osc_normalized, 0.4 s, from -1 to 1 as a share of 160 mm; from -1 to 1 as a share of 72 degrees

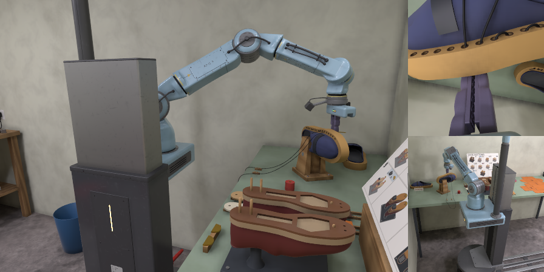R 220 -634 1005, 1 -2 -100, 87 49 0, 2. Base. Camera -826 -557 1222, 90 36 -24, 37 -93 -2

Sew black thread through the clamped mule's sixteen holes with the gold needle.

[0.020, -0.034, 0.006, -0.054, -0.026, 0.000, 1.00, 0.000, 0.000, 0.000]
